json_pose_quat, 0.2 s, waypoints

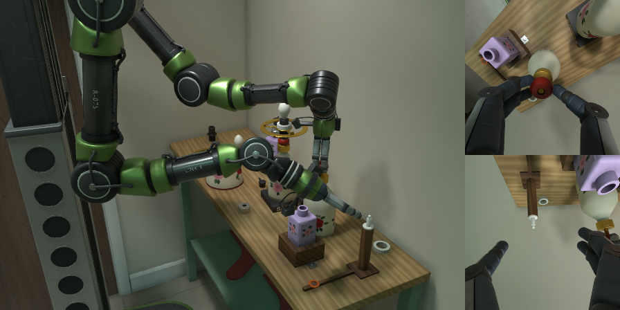R 530 -306 226, 75 21 -62, -26 97 1, 108, tips 0 -63 146, 12 62 147, -12 62 147. L 583 -113 219, -1 -5 -100, 54 84 -5, 27, tips 0 22 145, 12 -21 146, -12 -22 146. Base. Camera 90 -1108 792, 21 87 -44, 97 -25 -3
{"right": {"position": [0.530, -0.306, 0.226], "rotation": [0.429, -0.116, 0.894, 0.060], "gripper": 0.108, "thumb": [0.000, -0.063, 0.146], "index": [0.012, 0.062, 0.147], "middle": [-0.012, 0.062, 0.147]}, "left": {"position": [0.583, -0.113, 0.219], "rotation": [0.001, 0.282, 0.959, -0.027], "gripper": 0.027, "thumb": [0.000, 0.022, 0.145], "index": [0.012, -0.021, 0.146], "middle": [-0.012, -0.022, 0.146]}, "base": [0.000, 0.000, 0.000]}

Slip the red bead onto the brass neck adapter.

{"right": {"index": [0.012, 0.062, 0.146]}, "left": {"position": [0.583, -0.113, 0.205], "rotation": [0.001, 0.282, 0.959, -0.028], "gripper": 0.012, "thumb": [0.000, 0.014, 0.142], "index": [0.012, -0.014, 0.144], "middle": [-0.012, -0.014, 0.145]}}
